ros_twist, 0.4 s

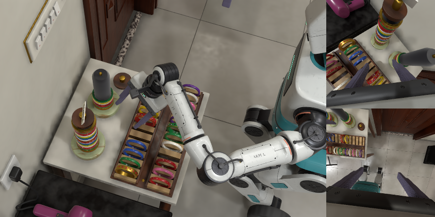R 408 -109 397, 0 0 -100, 0 -100 0, 128. L 597 291 129, 37 17 -91, 84 -48 25, 87. Base. Camera 337 941 1531, 10 -45 -89, -94 -33 6

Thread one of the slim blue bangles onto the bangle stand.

right_twist: {linear: {x: 0.000, y: 0.000, z: 0.000}, angular: {x: 0.00, y: 0.00, z: 0.00}}
right_gripper: {position: 0.128}
left_twist: {linear: {x: -0.076, y: 0.119, z: -0.036}, angular: {x: -0.84, y: 0.55, z: 0.62}}
left_gripper: {position: 0.087}
cmd_vel: {linear: {x: 0.000, y: 0.000}, angular: {z: 0.000}}
